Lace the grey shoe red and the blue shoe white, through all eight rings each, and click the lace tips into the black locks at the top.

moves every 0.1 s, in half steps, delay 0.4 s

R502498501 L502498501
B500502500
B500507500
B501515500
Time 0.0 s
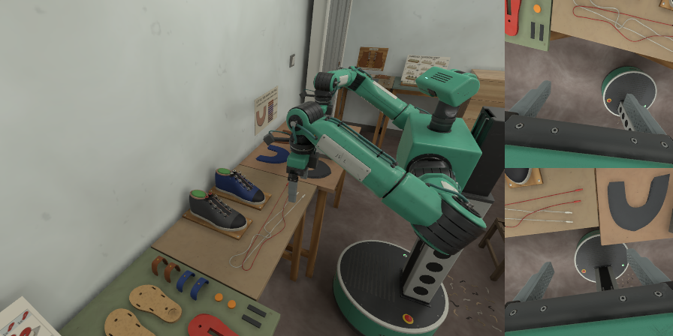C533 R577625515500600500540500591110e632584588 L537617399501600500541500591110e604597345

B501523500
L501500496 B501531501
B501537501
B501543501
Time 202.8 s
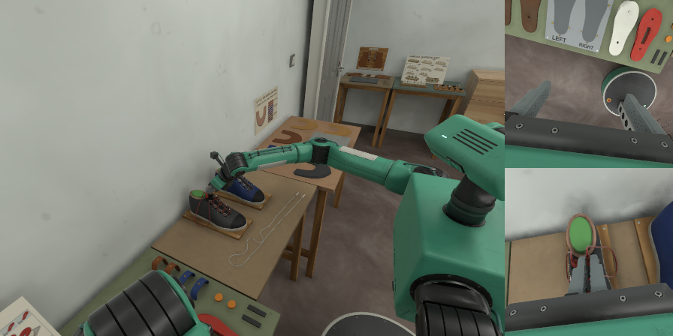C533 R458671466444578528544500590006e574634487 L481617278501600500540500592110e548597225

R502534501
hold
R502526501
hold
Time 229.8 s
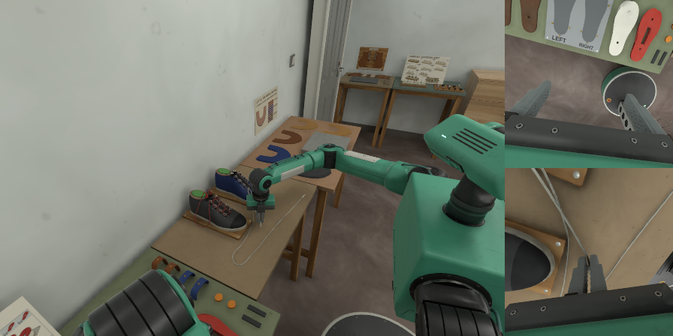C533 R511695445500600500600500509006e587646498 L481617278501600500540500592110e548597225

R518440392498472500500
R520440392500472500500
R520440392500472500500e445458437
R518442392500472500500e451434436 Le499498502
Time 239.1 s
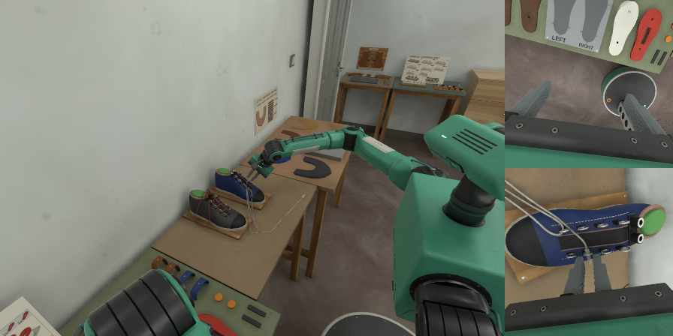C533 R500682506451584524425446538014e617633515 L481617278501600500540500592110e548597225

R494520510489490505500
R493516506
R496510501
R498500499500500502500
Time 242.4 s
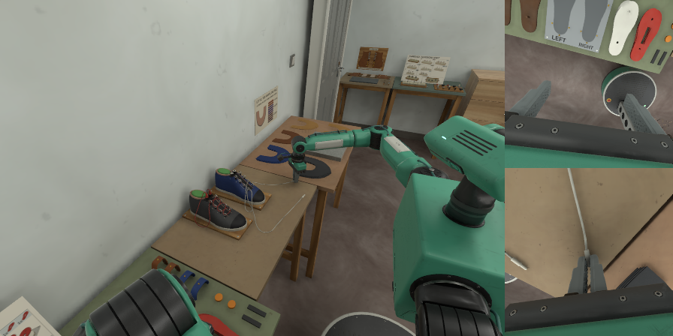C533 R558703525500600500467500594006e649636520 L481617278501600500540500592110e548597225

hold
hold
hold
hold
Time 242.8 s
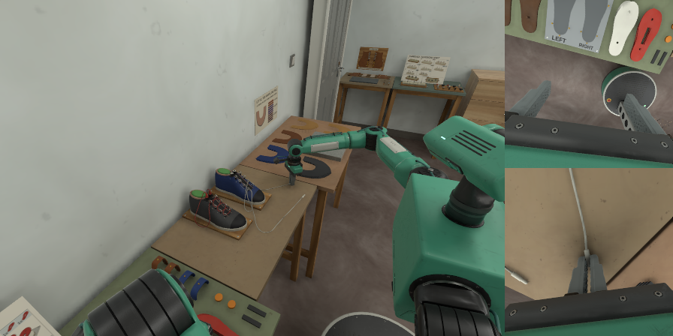C533 R555705524500600500467500594006e646636520 L481617278501600500540500592110e548597225

R502500500500500500510
hold
hold
hold
R498496499
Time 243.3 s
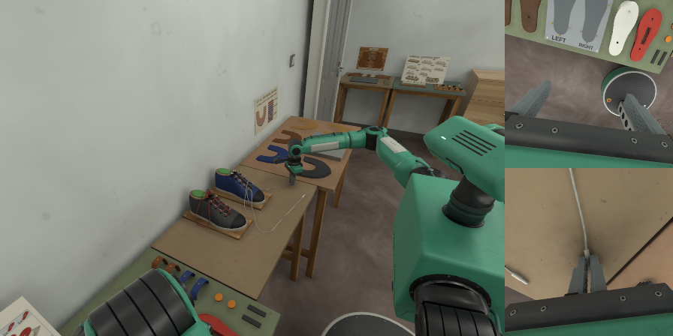C533 R554705524500600500467500594013e646636520 L481617278501600500540500592110e548597225

R491492496
R484492492
R477496489
R477500491
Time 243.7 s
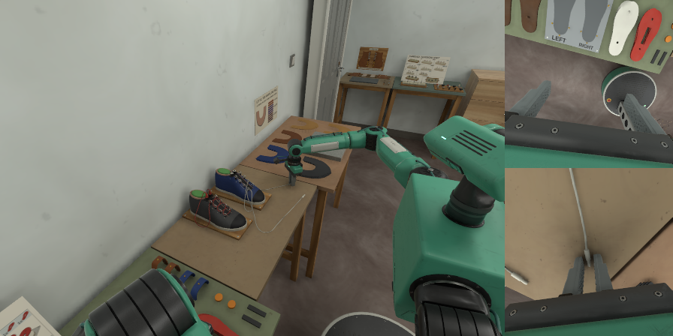C533 R554705524500600500467500594016e646636520 L481617278501600500540500592110e548597225

R484504494
R491504496
R498502499
hold
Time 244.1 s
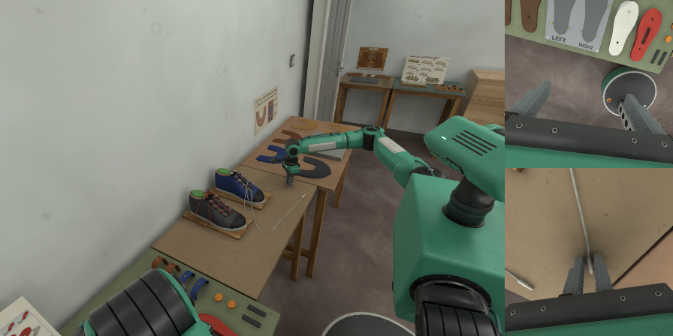C533 R549705522500600500467500594016e641637519 L481617278501600500540500592110e548597225

hold
R502498500500500500484
hold
hold
hold
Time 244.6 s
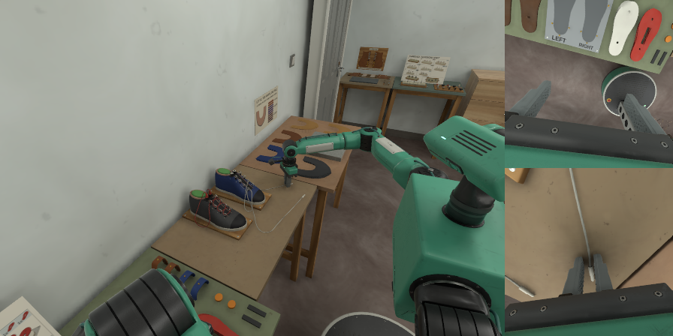C533 R548706522500600500467500594016e640637519 L481617278501600500540500592110e548597225

R502496500
R506478500
R516458504500502502500
R536442512500510500500
R557430521500520500500
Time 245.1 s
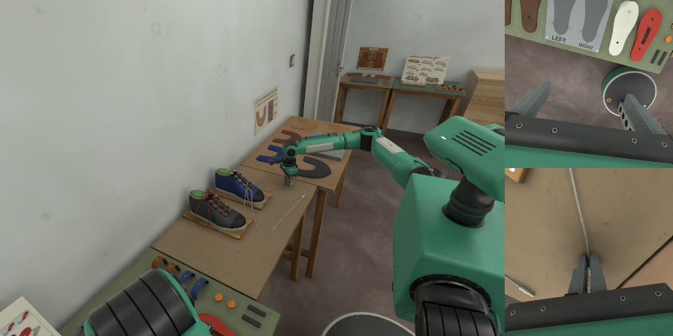C533 R548706522500600500467500594006e640637519 L481617278501600500540500592110e548597225

R575422529500528500500
R587422534498534500500
R589420535498536499500
R589420535500534498500e571482488
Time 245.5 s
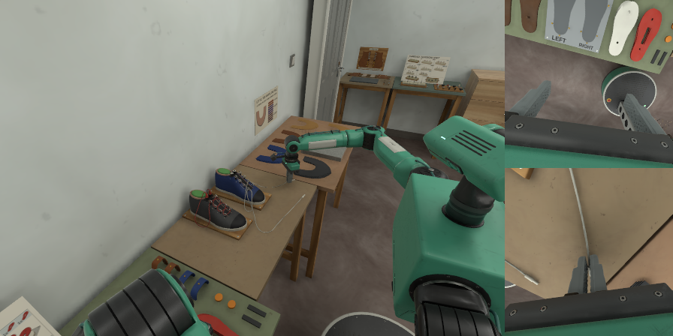C533 R553696524500600500472500596006e648634520 L481617278501600500540500592110e548597225

R591422535500534498500
R593422534500536500500
R591424533500536500500
R582426531500534500500
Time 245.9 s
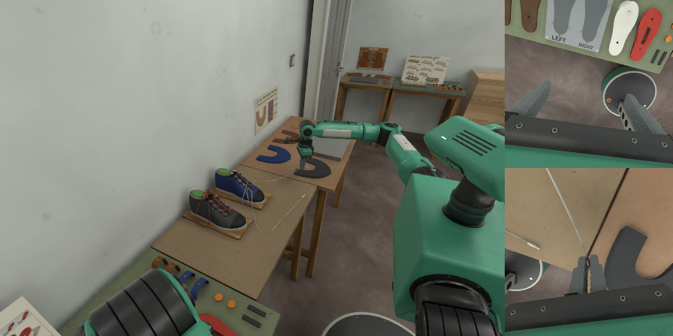C533 R571679531500600500497500600006e665630518 L481617278501600500540500592110e548597225

R551438522498538500500
R508454508496542501500
R452480491497538503500
R412502477497536505500
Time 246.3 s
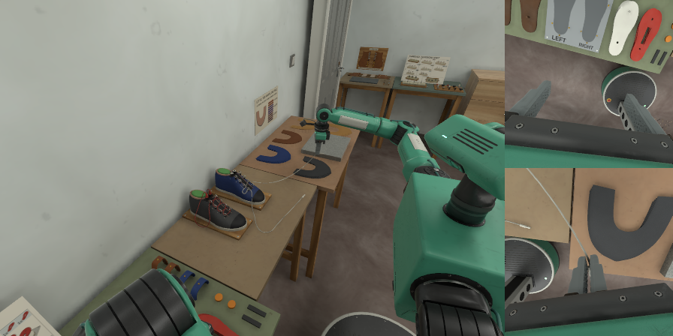C533 R591663539499600500523500597006e679630515 L481617278501600500540500592110e548597225

R393512469498534507500
R393514469498534509500e425490515
R393512467496536509500e427490512
R393512467496536509500e422494509
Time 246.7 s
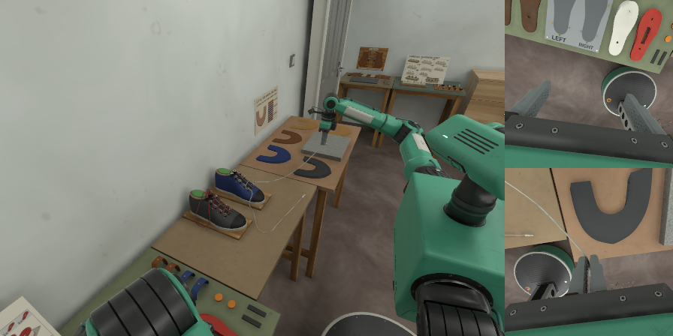C533 R588655539497600499550503586006e672628517 L481617278501600500540500592110e548597225

R393516467498536509500e419498506
R393516467498536509500e418494502
R392512465496536509500e415498499
R395512467496536509500e414498495
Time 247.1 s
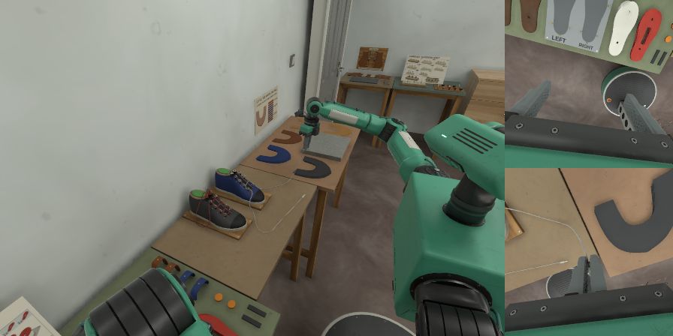C533 R564658533491600498571508570006e655627519 L481617279501600500540500592110e548597225

R397514466499538511500
R400514469501540512500
R402516473502544518500
R408516478506550523500
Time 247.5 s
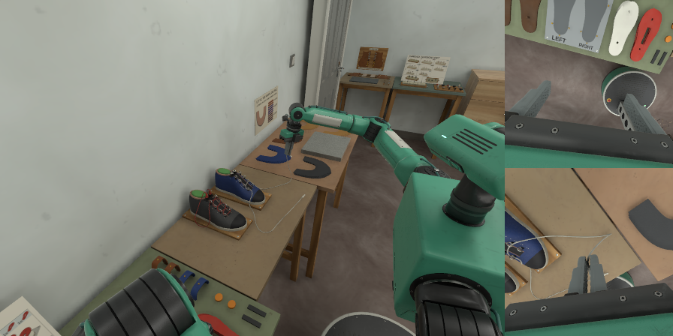C533 R540662526485599499587514548006e637626519 L481617278501600500540500592110e548597225

R419516481509556529500
R432518484514558532500
R443520479518558531500
R452522473521556528500e453508485
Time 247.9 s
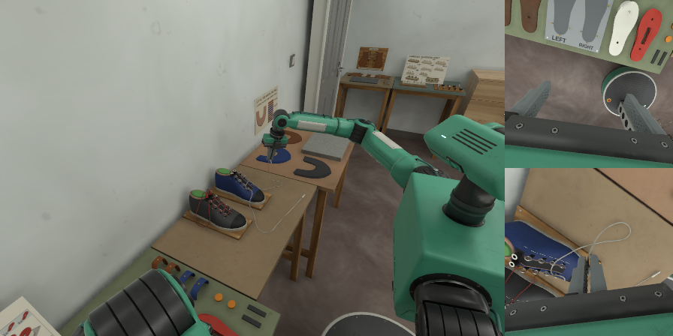C533 R518666519475597506595523519006e622627516 L481617278501600500540500592110e548597225

R459524467522548523500e446508481
R467524465519542520500e443506477
R476522469516534515500e445512477
R482512478513526511500
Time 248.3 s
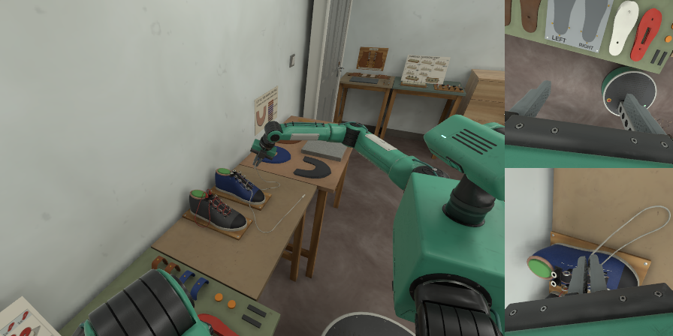C533 R503670515463588531588544482006e613629514 L481617278501600500540500592110e548597225

R493508487
R501502496500504502500
hold
hold
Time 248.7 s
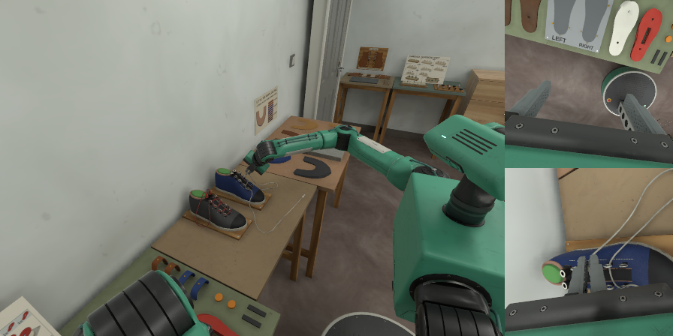C533 R496675508464577553574558466006e603631509 L481617278501600500540500592110e548597225

hold
hold
hold
R503498503
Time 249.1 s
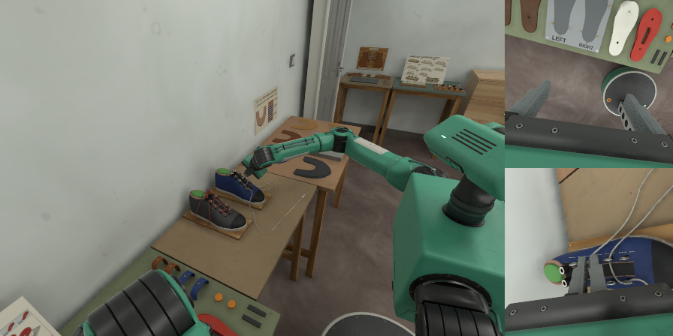C533 R495676507464575556571560464006e602632509 L481617278501600500540500592110e548597225

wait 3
R500500500
R498502499500502500500
R498504499
R498504499
R497504497
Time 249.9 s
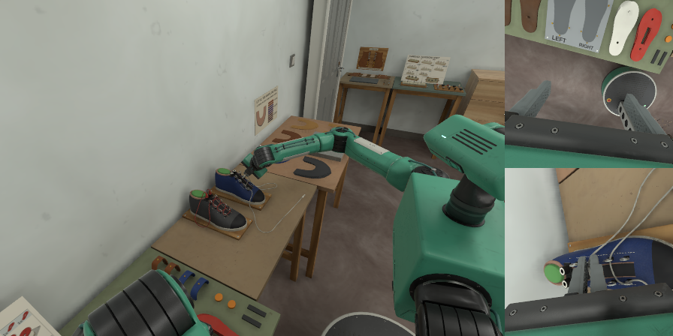C533 R495676507464575556571560464006e602632509 L481617278501600500540500592110e548597225

R497504497500502502500
R497504497
R497502495
R496502493
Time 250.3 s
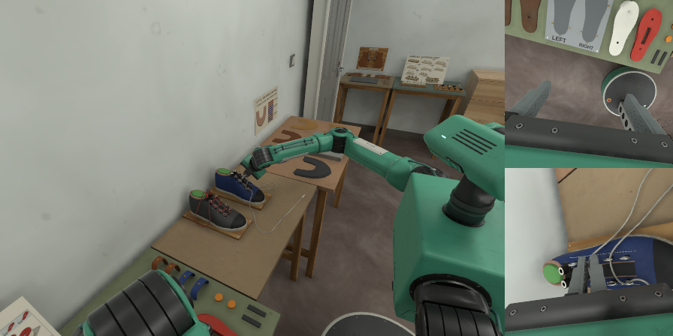C533 R494677507465575556571560464006e600632508 L481617278501600500540500592110e548597225

R496502493
R497502495
R497502495
R497502495
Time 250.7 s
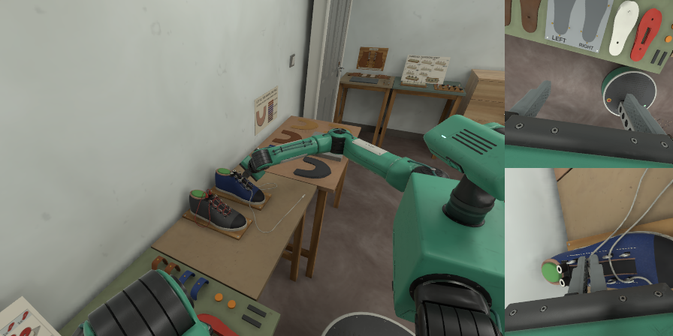C533 R493678506465575556570561463006e599633507 L481617278501600500540500592110e548597225

R497500495
R499498494
R501498496
R501498496
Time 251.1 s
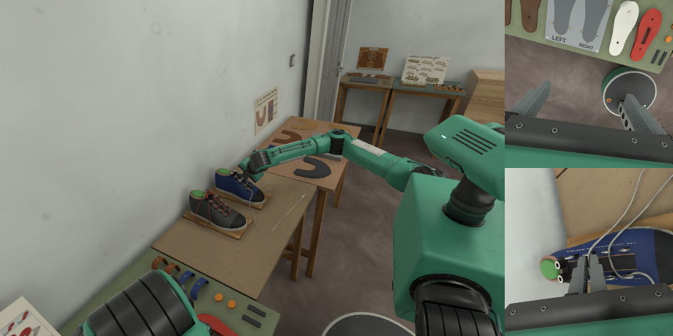C533 R492679504465575556570561463006e597634506 L481617278501600500540500592110e548597225

R501496496
R501498496
R499500496
R497502497494496501500
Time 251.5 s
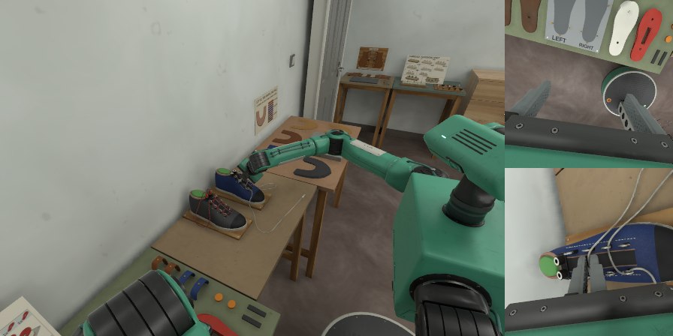C533 R491679503465575556570561463006e596634506 L481617278501600500540500592110e548597225

R498502499485488508500e517502510
R498502499478482512500
R500502498476480512500
R498502499476480512500
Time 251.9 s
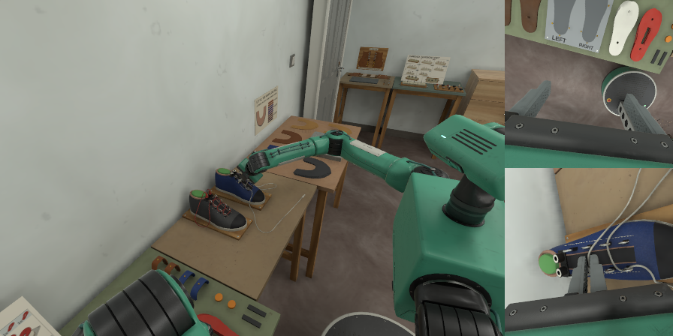C533 R490679502465575556570561463006e596634505 L481617278501600500540500592110e548597225

R496502499479482514500
R498500499484486510500
hold
hold
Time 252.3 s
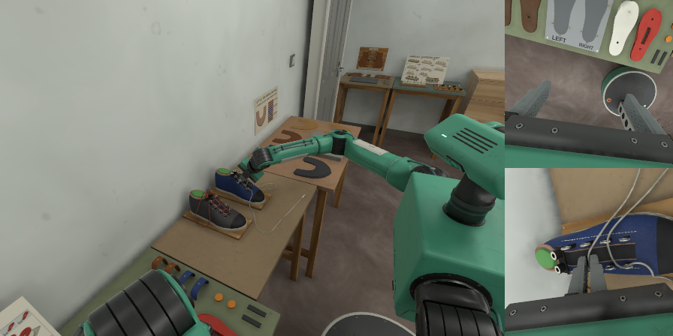C533 R489680501453579539571560463006e604636510 L481617278501600500540500592110e548597225

hold
hold
R502498500500500500510
R502498500500500500508
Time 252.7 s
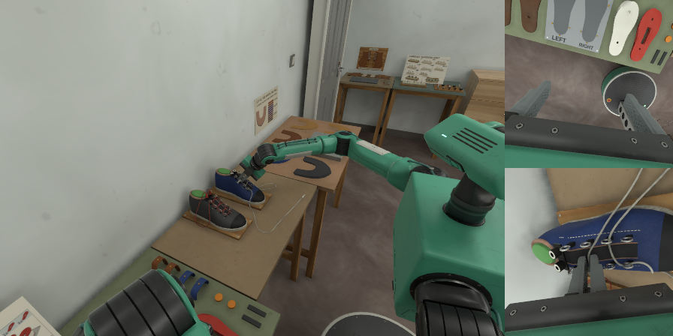C533 R488681501446580527571560463006e607638511 L481617278501600500540500592110e548597225

hold
hold
R504498501
R510490500
R513482495500498500500
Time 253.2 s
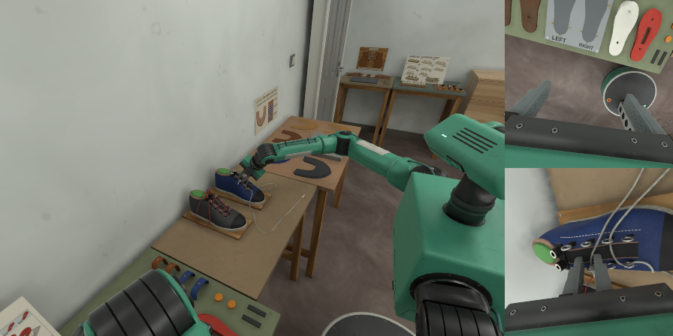C533 R488680501446580527571560463013e607637511 L481617278501600500540500592110e548597225

R508482484
R500488475
R491492473
R490496478e482494492
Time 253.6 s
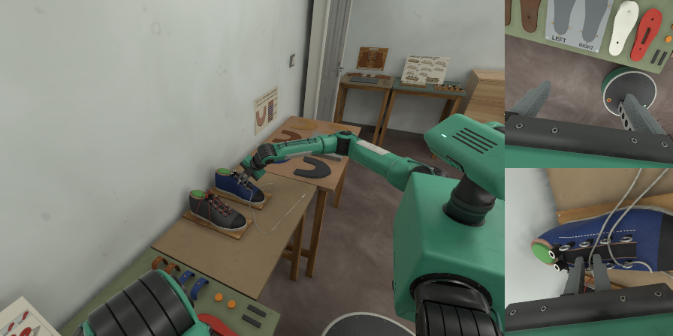C533 R489679501446580527571560463014e608637512 L481617278501600500540500592110e548597225

R495498487
hold
hold
hold
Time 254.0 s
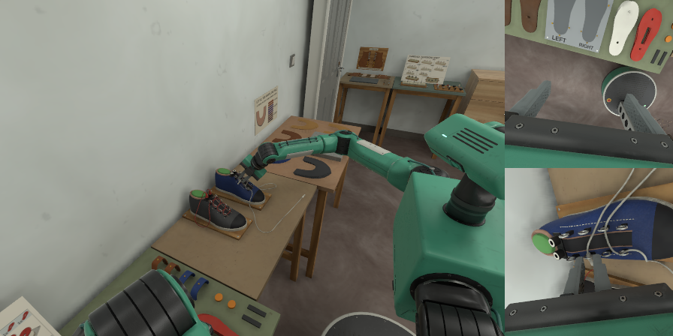C533 R489677496446580527571560464014e606636511 L481617278501600500540500592110e548597225

R500504500511504495500
R498510499520508491500
R493512498524510488500
R494512501522510488500
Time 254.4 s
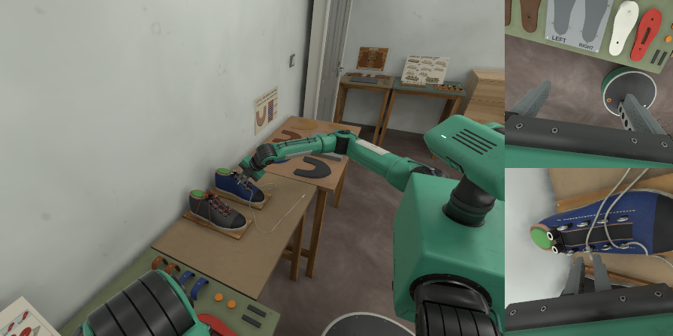C533 R488677495446580527571560464014e605636510 L481617278501600500540500592110e548597225

R495512505515506494500
R496512509
R500508508502500500500
hold
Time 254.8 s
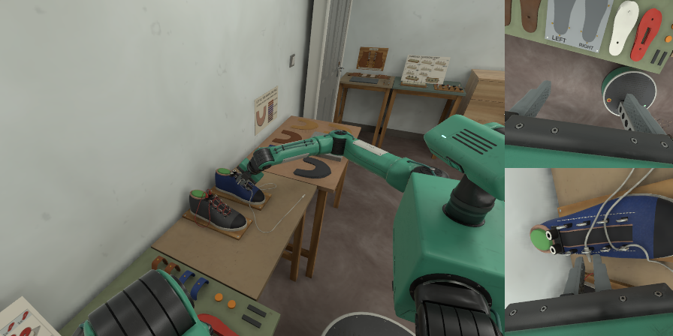C533 R487680494454579541573560468014e597635506 L481617278501600500540500592110e548597225

hold
R502498500
hold
hold
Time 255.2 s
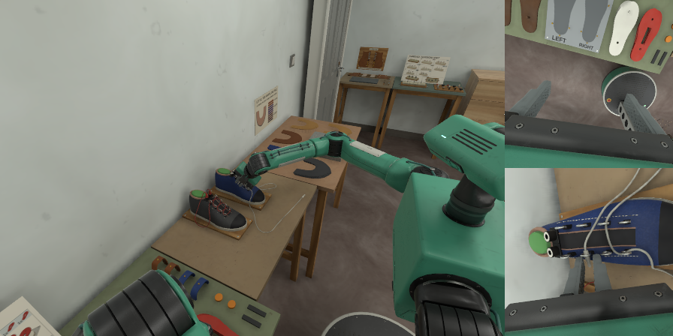C533 R486682496456577546574560470014e596636505 L481617278501600500540500592110e548597225

R502498501500500500487
hold
hold
hold
R499502496
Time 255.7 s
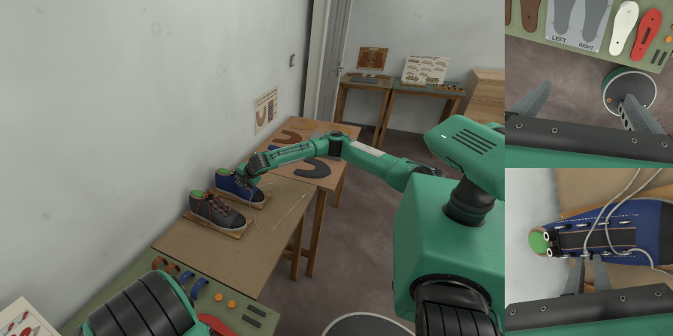C533 R486682496456577546574560470014e596636505 L481617278501600500540500592110e548597225

R494500483
R492498469493494498500e483498490
R500494459484484492500e495494497
R512490456475472484500e507492504
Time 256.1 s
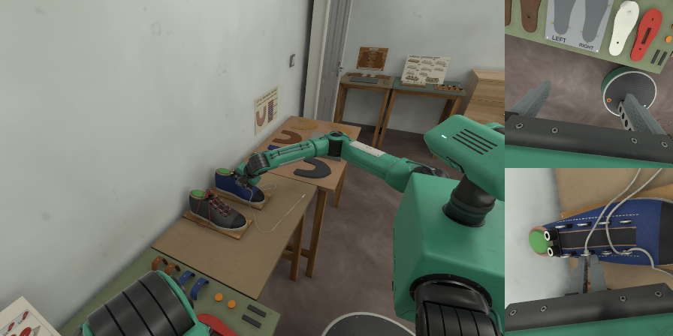C533 R485682495456577546574560470006e596635505 L481617278501600500540500592110e548597225

R524490455468460479500e510494508
R532496455469454475500
R543510456479450472500
R549524457489446472500
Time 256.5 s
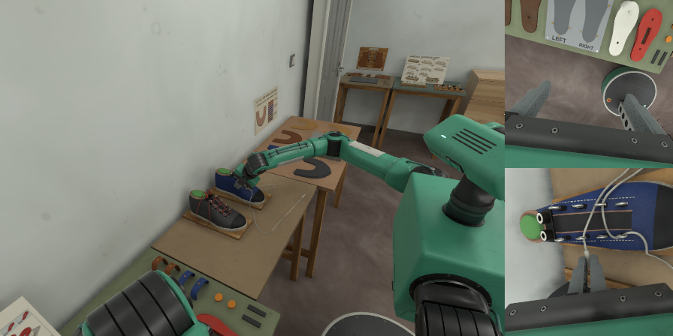C533 R485681487457584532581552473006e595634505 L481617278501600500540500592110e548597225

R556536459499444471500
R558542461505444472500
R560544460506444474500e493504496
R560544458506444474500
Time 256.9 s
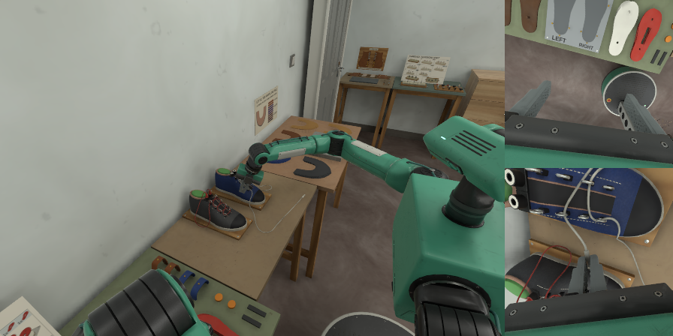C533 R493684478469595504595531499006e598635506 L481617278501600500540500592110e548597225

R561542456506448476500
R560540450505460480500
R557532447503474487500
R550524444500488494500
